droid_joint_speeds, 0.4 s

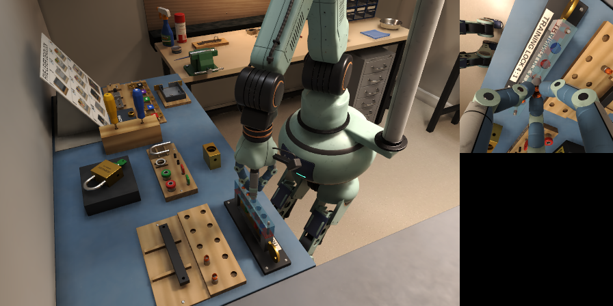R joints -20 10 117 -4 46 38, 374 139 144, 1 0 -100, 96 -26 0, 7, tips 0 -11 146, 11 6 147, -10 6 147. Torso joints 269. Base. Camera 757 540 684, -48 -62 -62, -79 62 -1

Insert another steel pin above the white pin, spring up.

[0.01, 0.08, 0.04, -0.01, -0.13, 0.00, 1.00, 0.000, 0.000, 0.000, 0.000, 0.000, 0.000, 0.000, 0.000, 0.000, 0.000, 0.000, 0.000, 0.000]
